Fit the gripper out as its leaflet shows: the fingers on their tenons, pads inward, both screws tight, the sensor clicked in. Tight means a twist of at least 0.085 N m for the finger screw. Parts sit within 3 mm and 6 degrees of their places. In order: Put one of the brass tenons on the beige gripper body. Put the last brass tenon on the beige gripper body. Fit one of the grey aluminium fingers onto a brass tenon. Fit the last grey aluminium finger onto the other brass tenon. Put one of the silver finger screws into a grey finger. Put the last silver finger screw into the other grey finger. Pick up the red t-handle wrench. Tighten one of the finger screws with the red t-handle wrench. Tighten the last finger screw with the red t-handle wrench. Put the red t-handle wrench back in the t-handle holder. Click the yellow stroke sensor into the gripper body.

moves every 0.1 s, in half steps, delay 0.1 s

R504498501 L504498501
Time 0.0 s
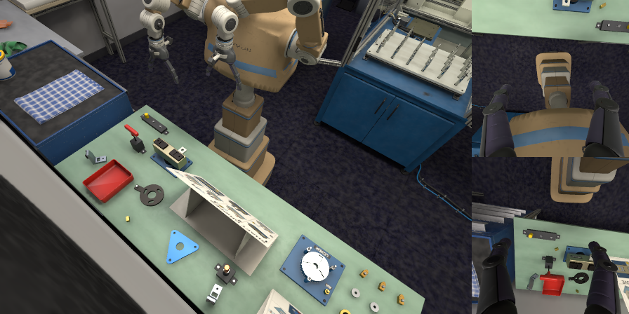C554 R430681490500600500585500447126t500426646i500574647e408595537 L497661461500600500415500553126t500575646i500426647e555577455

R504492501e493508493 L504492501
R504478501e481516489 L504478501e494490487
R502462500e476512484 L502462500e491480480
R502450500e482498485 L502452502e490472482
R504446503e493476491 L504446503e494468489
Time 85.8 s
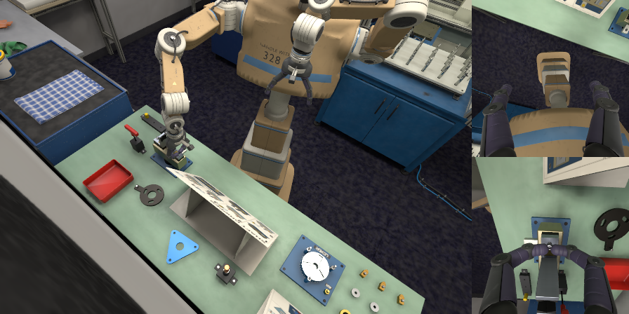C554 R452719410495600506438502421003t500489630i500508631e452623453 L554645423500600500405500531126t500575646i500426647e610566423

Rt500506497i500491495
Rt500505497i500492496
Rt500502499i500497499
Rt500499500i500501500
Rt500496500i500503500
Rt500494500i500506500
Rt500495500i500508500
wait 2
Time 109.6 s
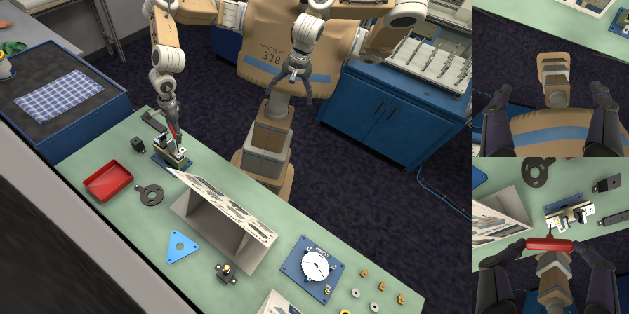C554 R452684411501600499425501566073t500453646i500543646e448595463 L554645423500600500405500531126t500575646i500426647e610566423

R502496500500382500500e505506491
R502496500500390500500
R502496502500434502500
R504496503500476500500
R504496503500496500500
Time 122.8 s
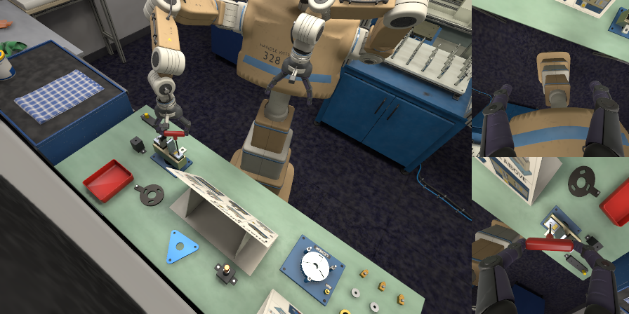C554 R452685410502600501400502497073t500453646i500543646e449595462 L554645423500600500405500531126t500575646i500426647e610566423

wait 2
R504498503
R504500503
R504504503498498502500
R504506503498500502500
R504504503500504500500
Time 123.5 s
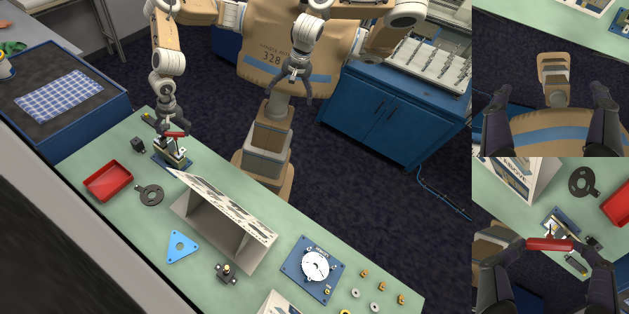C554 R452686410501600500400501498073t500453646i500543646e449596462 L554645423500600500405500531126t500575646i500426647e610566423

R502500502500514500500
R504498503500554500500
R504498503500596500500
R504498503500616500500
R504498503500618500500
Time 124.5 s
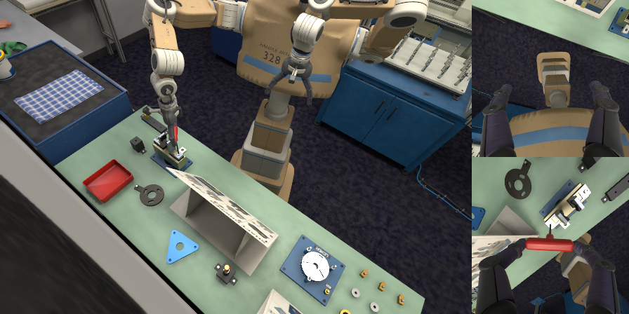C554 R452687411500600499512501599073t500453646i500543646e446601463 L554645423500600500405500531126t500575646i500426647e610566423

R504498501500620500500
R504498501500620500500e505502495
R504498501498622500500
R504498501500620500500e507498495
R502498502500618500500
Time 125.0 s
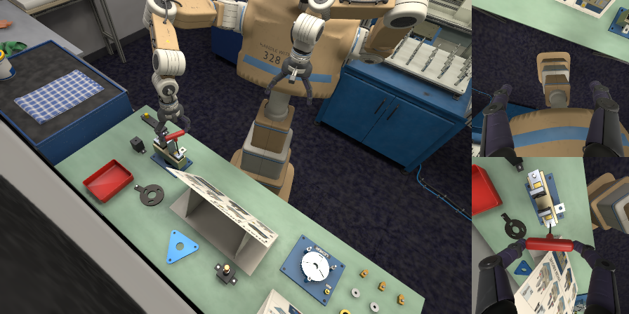C554 R453687410499600499595501532073t500453646i500543646e446601462 L554645423500600500405500531126t500575646i500426647e610566423

R502498502500620500500e507500493
R502498502500620500500e509496491
R504498501500616500500e507500493
R502498500498616500500e505504493
R502498500498618500500e505504493
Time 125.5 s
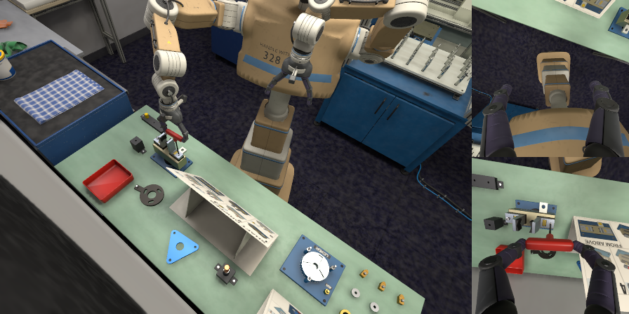C554 R452687410498600500570501428073t500453646i500543646e447600461 L554645423500600500405500531126t500575646i500426647e610566423

R502498502500618498500e505502495
R502498502500618498500
R502498502500620500500e503504496
R502498502500618500500
R504496503498610500500e503500496
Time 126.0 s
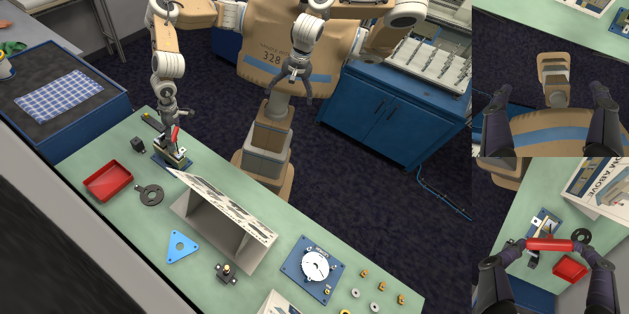C554 R452687410500600502467501406073t500453646i500543646e448601461 L554645423500600500405500531126t500575646i500426647e610566423

R502492502
R504488503498508500500
R504486503500484500500
R504486503500472502500
R504492503500440502500
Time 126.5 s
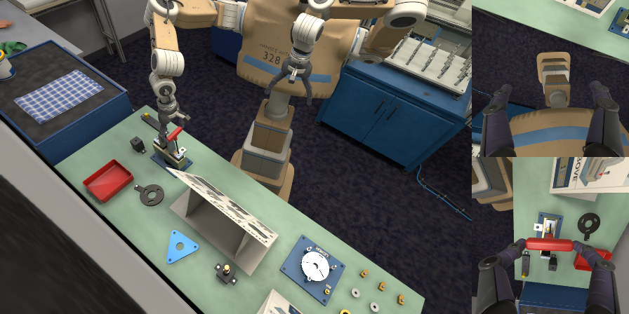C554 R452685410500600501458501409073t500453646i500543646e448599461 L554645423500600500405500531126t500575646i500426647e610566423

R504496503500406500500
R504496501500386500500
R504496503500384500500
R506496503500382502500
R506496503500382502500
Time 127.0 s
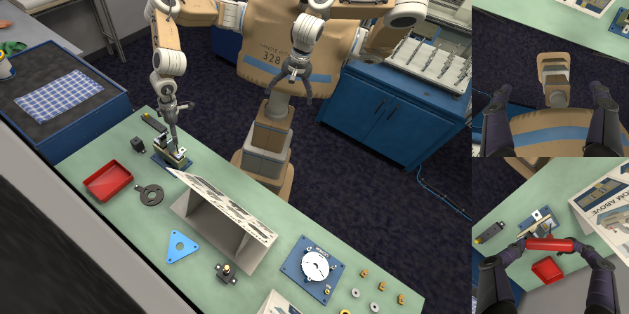C554 R452685410499600500558501419073t500453646i500543646e449596461 L554645423500600500405500531126t500575646i500426647e610566423

R506496503500386500500e502500498
R504496503500384500500e496508499
R503498505500384500500
R504498503500386500500e500502498
R504496503500386502500
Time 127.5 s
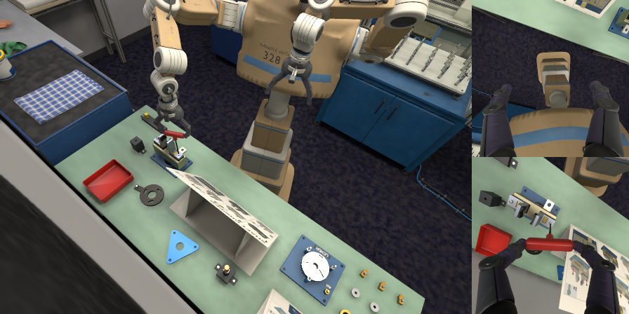C554 R452685410499600499600501502073t500453646i500543646e449595462 L554645423500600500405500531126t500575646i500426647e610566423

R503496505500382502500e500504498
R503496505500384502500
R501498504500384500500e498508498
R502496502500386500500e499510496
R502496502500384500500
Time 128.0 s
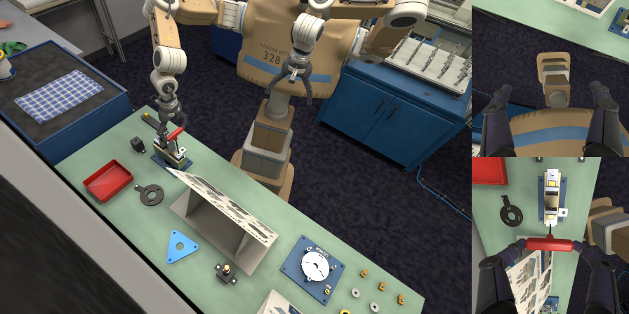C554 R452685410501600499534501594073t500453646i500543646e448596463 L554645423500600500405500531126t500575646i500426647e610566423

R502496502500386502500e503502496
R504496503500384502500e501508496
R501496504500384500500
R502496502500382500500e505502495
R502496500500384500500
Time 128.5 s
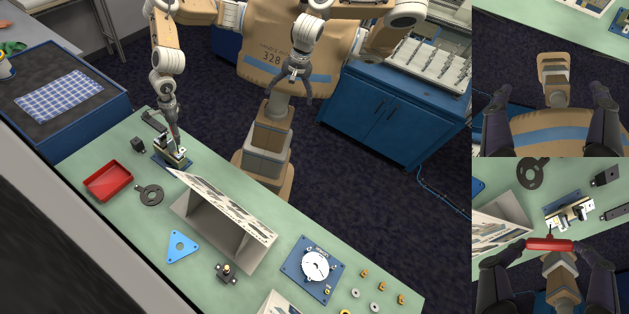C554 R452685411501600500431501573073t500453646i500543646e448596463 L554645423500600500405500531126t500575646i500426647e610566423

R502498502500384500500e505504493
R502496500498386502500e503506492
R502496502500392502500
R504496503500434500500
R504496503500476500500
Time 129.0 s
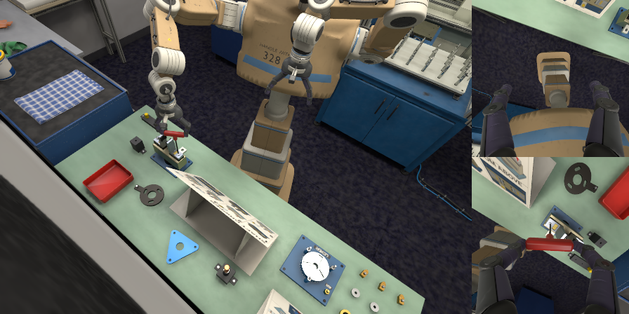C554 R452685410501600500400501497073t500453646i500543646e449595462 L554645423500600500405500531126t500575646i500426647e610566423

hold
hold
R506498503
R506500503
R506504501
R504506501
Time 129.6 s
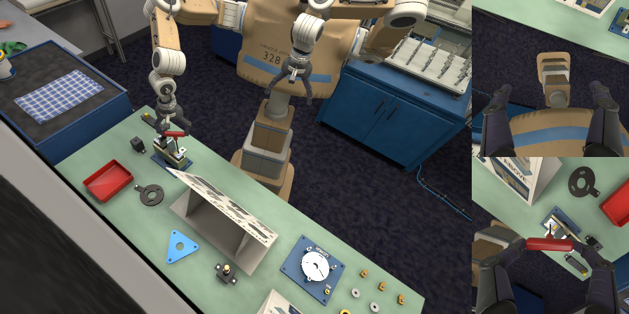C554 R452686410501600500400501497073t500453646i500543646e449596462 L554645423500600500405500531126t500575646i500426647e610566423

R504504503500504500500
R503500505500516498500
R503498505500556498500
R504498503500596500500
R506498503500614500500
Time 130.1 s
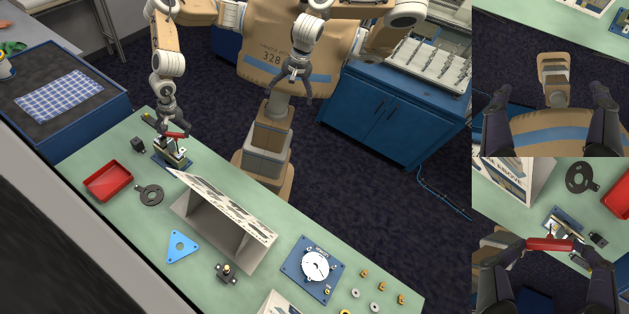C554 R452687410501600500404501526073t500453646i500543646e448598462 L554645423500600500405500531126t500575646i500426647e610566423

R506498503500618500500
R506498503500618500500e496514497
R504498503500618500500e500504498
R504498503500618500500e502500498
R506498503500620500500
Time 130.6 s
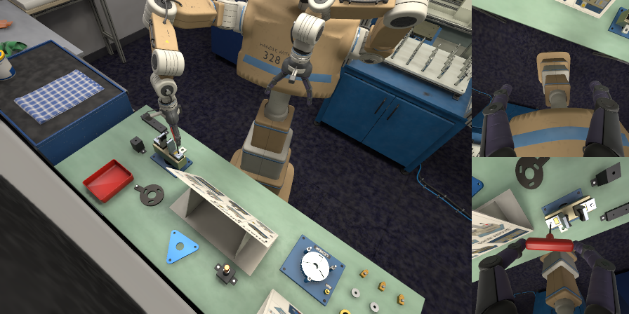C554 R453687411501600499491501600073t500453646i500543646e446600463 L554645423500600500405500531126t500575646i500426647e610566423

R504498503500620500500e503504496
R504498501500618500500
R506498501500618500500e507498493
R504498503500618500500e507496493
R504498503500620500500e507498493
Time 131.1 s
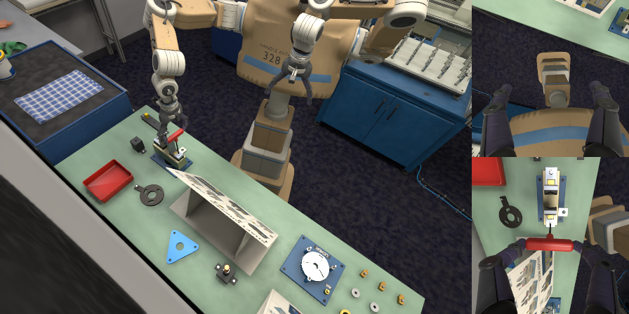C554 R453687410499600499586501551073t500453646i500543646e446601462 L554645423500600500405500531126t500575646i500426647e610566423

R504498501500618498500
R504498501500620498500e507504491
R504498503500620500500e509498491
R504498501500616500500e507502491
R504498501500620498500e507502491
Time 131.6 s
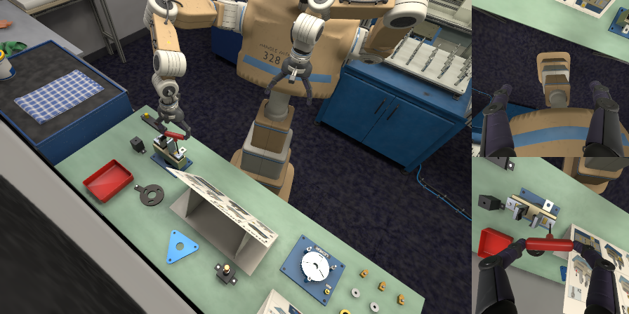C554 R453687410498600500584502446073t500453646i500543647e448601461 L554645423500600500405500531126t500575646i500426647e610566423

R502498500500620498500
R502498500500618500500e505502495
R502498502498618500500e505498495
R502498502498620500500e502498498
R502498502498618500500
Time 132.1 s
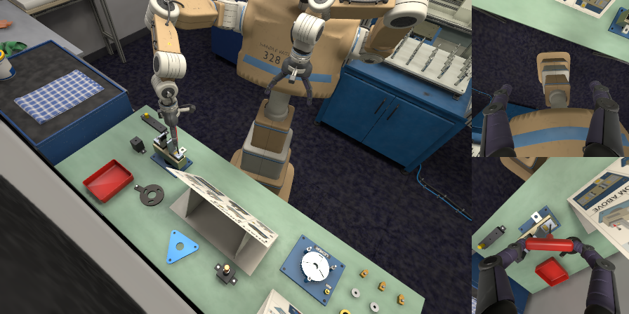C554 R453687410499600501499501400073t500453646i500543646e448600460 L554645423500600500405500531126t500575646i500426647e610566423

R502496502500610500500e500506498
R501492504500560500500
R504488503500508500500
R504486503498484500500
R504488503500474500500
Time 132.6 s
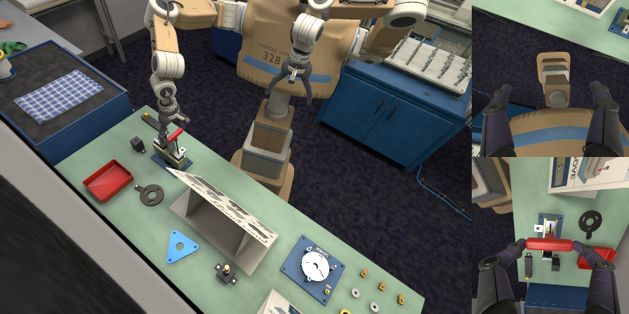C554 R452686410501600501446501416073t500453646i500543646e448600461 L554645423500600500405500531126t500575646i500426647e610566423

R504492503500442500500
R504496503500406500500
R504498503500392500500
R504496503500388500500
R506496503500390500500
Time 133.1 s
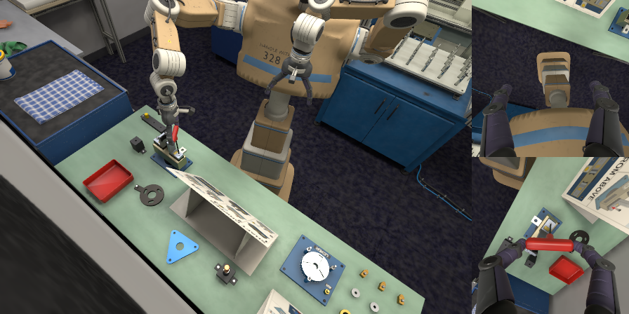C554 R452685410500600501516501401073t500453646i500543646e449597461 L554645423500600500405500531126t500575646i500426647e610566423

R506496503498390500500
R504496503498390500500e502498498
R504496503500388502500
R504496503500388502500e501504496
R504496503500396500500
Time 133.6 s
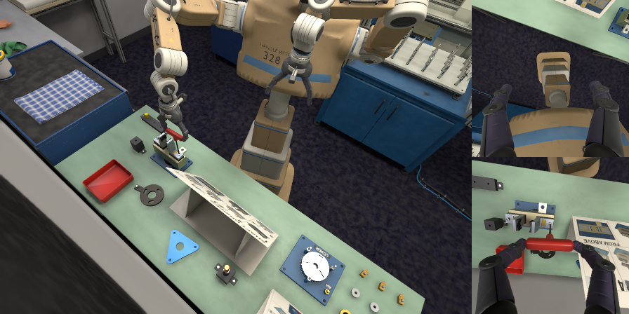C554 R453685410499600500596501473073t500453646i500543646e449596462 L554645423500600500405500531126t500575646i500426647e610566423

R503498505500434500500
hold
hold
R504496503500500500500
hold
hold
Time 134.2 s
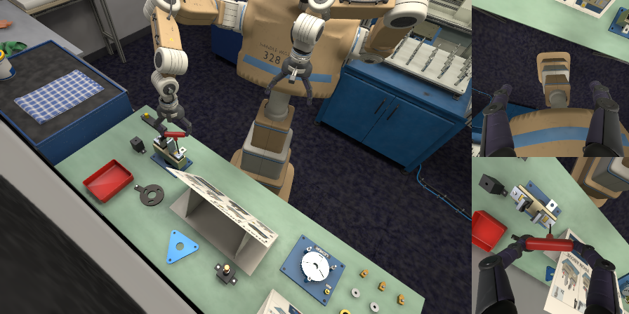C554 R453685410499600500600501503073t500453646i500543646e449595462 L554645423500600500405500531126t500575646i500426647e610566423

R502498502
hold
R502502502500498502500
R504506503500500502500
R504504503500504500500e501514492
R504500503500514500500e499516494
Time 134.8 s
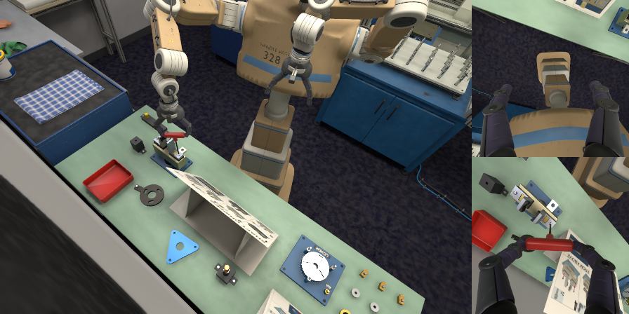C554 R453687410499600500600501502073t500453646i500543647e449596462 L554645423500600500405500531126t500575646i500426647e610566423

R502498502500548500500
R502498502500582500500
R502498502500598500500
R502498502500604500500
R502498502500602500500e503508494
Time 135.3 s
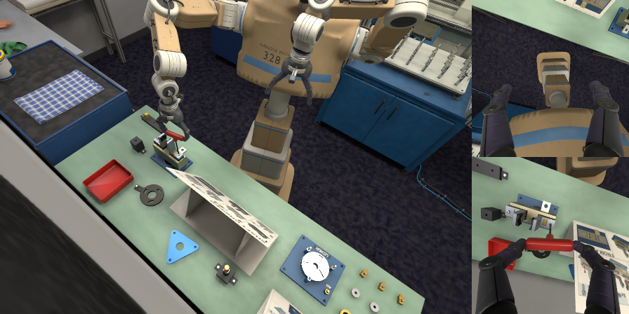C554 R452687410499600501583501444073t500453646i500543646e447601461 L554645423500600500405500531126t500575646i500426647e610566423

R502498502500602500500e507496495
R502496502500602500500
R502496502500602500500e505500497
R502498502500602500500
R504496503500602500500e502500498
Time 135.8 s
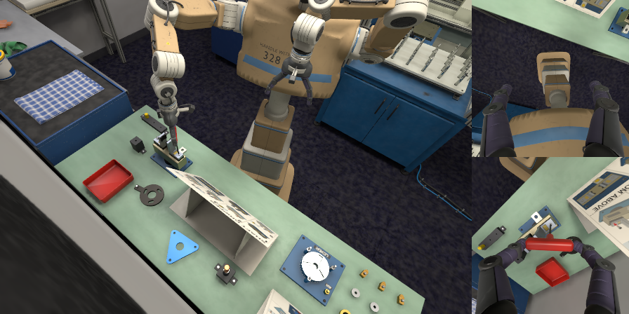C554 R452687410500600501501501400073t500453646i500543647e448601461 L554645423500600500405500531126t500575646i500426647e610566423

R501496504500602500500
R501498504500598502500e498508500
R503496505500562502500
hold
R504498503498504500500
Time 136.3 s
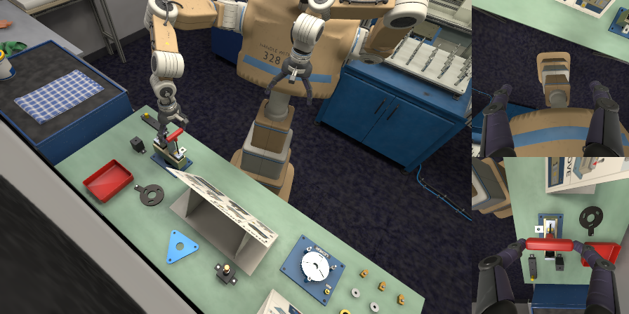C554 R452687410500600501434501425073t500453646i500543647e447602461 L554645423500600500405500531126t500575646i500426647e610566423

hold
R502496502500502500500
hold
hold
R504498503500486500500
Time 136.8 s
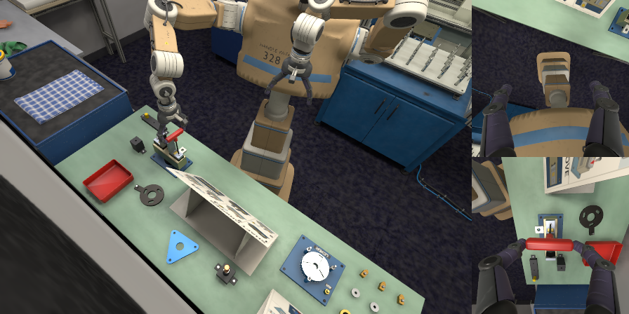C554 R452687410501600501434501425073t500453646i500543647e447602461 L554645423500600500405500531126t500575646i500426647e610566423

R504498503500470500500
R504496503498478502500
hold
R504496503500500500500
hold
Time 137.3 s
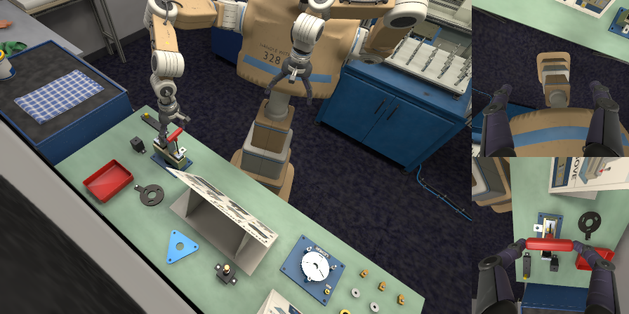C554 R452687410500600501445501416073t500453646i500543647e447601461 L554645423500600500405500531126t500575646i500426647e610566423

hold
R502478502500496500500
R500464502500484500500
R496470499500452500500
R490488499500420502500
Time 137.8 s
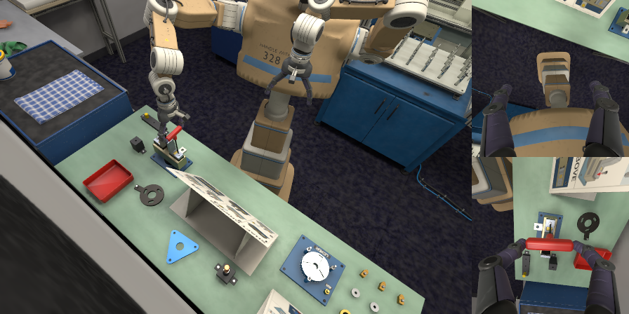C554 R451682410500600501460501408073t500453646i500543647e448598462 L554645423500600500405500531126t500575646i500426647e610566423

R480496495500398500500e518484488
R473496492500390500500
R467494493500388502500
R462496495500388502500e508508489
R460496496500388500500e506516487
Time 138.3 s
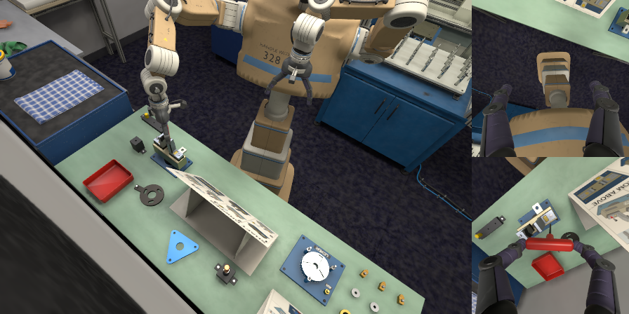C554 R444682408499600501547501412073t500453646i500543647e451596460 L554645423500600500405500531126t500575646i500426647e610566423

R459498502500386500500e501518490
R460498508500388500500e499514496
R462496513500386502500e496508501
R467496519500386502500e488508510
R470496528500386502500e481506517
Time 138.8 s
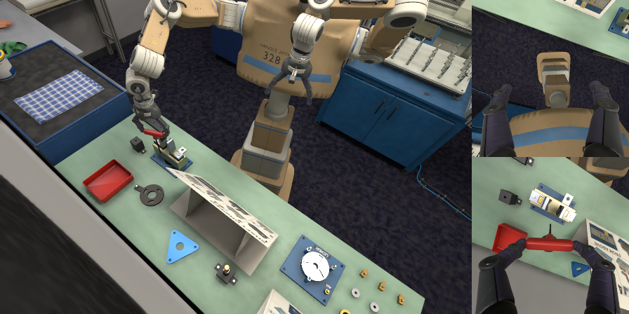C554 R432682409499600500600501499073t500453646i500543647e448598461 L554645423500600500405500531126t500575646i500426647e610566423

R477496535500390500500e478500525
R482496540500388500500e475498531
R490496543500388502500e475496535
R495496546500388502500e474496537
R499496548502386500500e476498539
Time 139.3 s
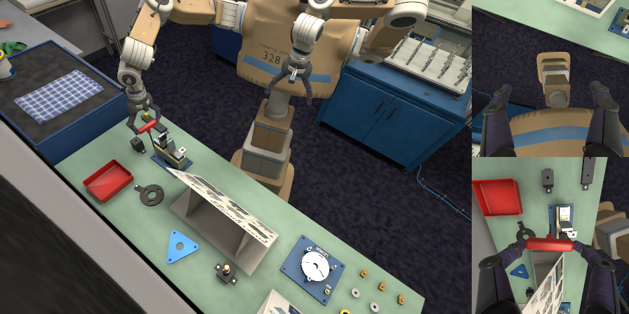C554 R426682418499600499551501586073t500453646i500543647e440597472 L554645423500600500405500531126t500575646i500426647e610566423

R501496547502386500500e481496536
R504496541500386500500e483498532
R505496535500388500500e486500528
R506496527500396500500
R505498521502408500500
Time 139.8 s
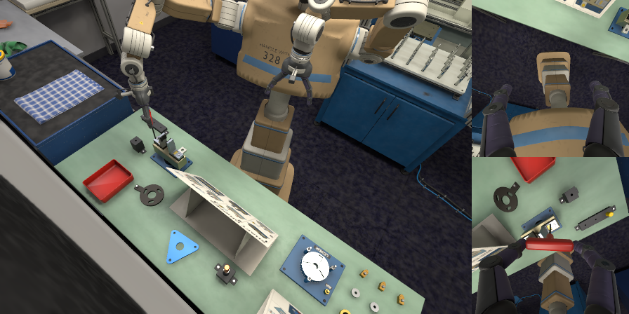C554 R426682429500600499451501587073t500453646i500543647e436596482 L554645423500600500405500531126t500575646i500426647e610566423

R504502513502442500500e498506502
R505504505500476500500e496512497
R504502503
hold
R504496503500500500500
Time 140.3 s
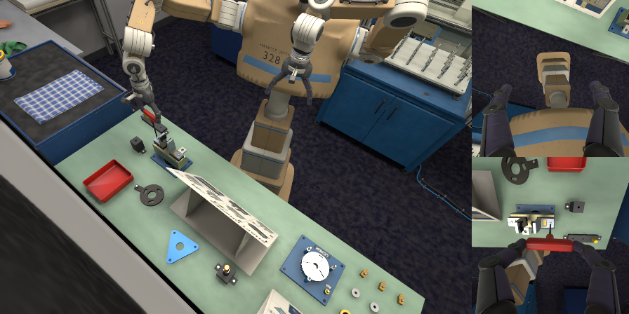C554 R426684431501600500423501563073t500453646i500543647e435597483 L554645423500600500405500531126t500575646i500426647e610566423

R504496503
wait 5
R504500501500498500500
R502504500500496498500
R502504502
R504504503500502500500
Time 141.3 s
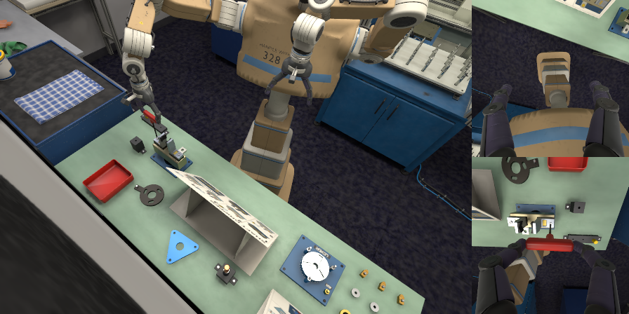C554 R426685431502600500422501562073t500453646i500543647e435597482 L554645423500600500405500531126t500575646i500426647e610566423

R504504503500526502500
R504500503500554500500
R504498503500584500500
R504498503500606500500
R506498503500614500500
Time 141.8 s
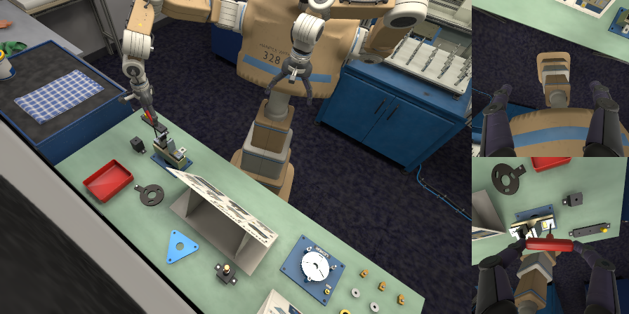C554 R426686431501600499459501591073t500453646i500543647e434600483 L554645423500600500405500531126t500575646i500426647e610566423

R506498503500614500500
R504498501500616500500
R504498501500614500500e503498496
R504498501500618500500
R504498501500616500500e501504496
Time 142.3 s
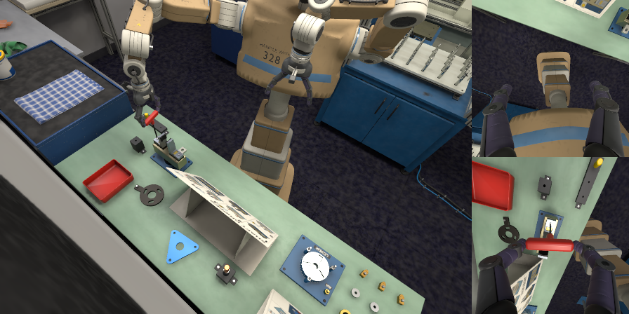C554 R426686431500600499561501580073t500453646i500543647e433602483 L554645423500600500405500531126t500575646i500426647e610566423

R504498501500616500500e503500494
R504498503500616500500
R504498501500616500500e503500492
R502498500500616500500
R502498500500614500500e505496491
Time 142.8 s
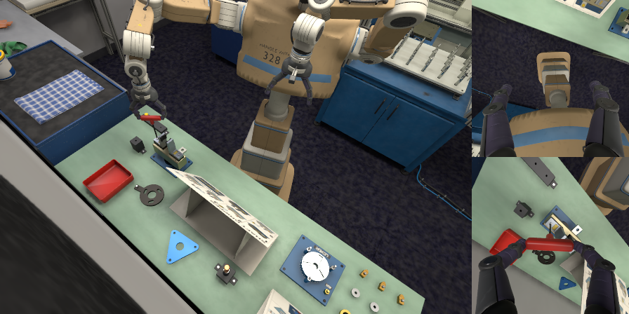C554 R426686430499600499599501483073t500453646i500543647e433602482 L554645423500600500405500531126t500575646i500426647e610566423

R504498503500616500500
R504498503500616500500e503500492
R502498502498614500500e503498492
R502498502498616500500
R502498502500616500500e505498493
